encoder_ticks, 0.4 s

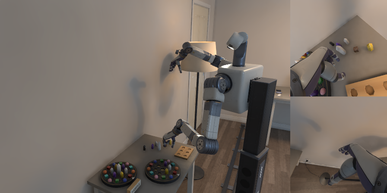R joints 98 23 -70 91 -117 97 -119, 605 -54 572, 0 0 -100, 100 0 0, 96, tips 15 -12 123, 21 106 124, 4 106 125, -13 107 122, -28 104 102. L joints -14 24 -21 113 -15 -69 60, 398 248 66, 0 0 -100, -89 -45 0, 27, tips 15 -17 125, 16 -76 126, 7 -44 74, -10 -40 66, -21 -39 60. Torso joints 848. Camera -528 1269 886, 72 -62 -30, -66 -75 -2
3165,2309,1251,3081,722,3156,699,96,15,-12,123,21,106,124,4,106,125,-13,107,122,-28,104,102,1886,2322,1810,3331,1880,1258,2731,27,15,-17,125,16,-76,126,7,-44,74,-10,-40,66,-21,-39,60,848

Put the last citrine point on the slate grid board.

3165,2308,1251,3081,722,3156,700,96,15,-12,123,21,106,124,4,106,125,-13,107,122,-28,104,102,2048,2178,1712,3193,1783,1160,2784,27,15,-18,125,16,-75,126,7,-44,75,-10,-40,65,-21,-39,59,848
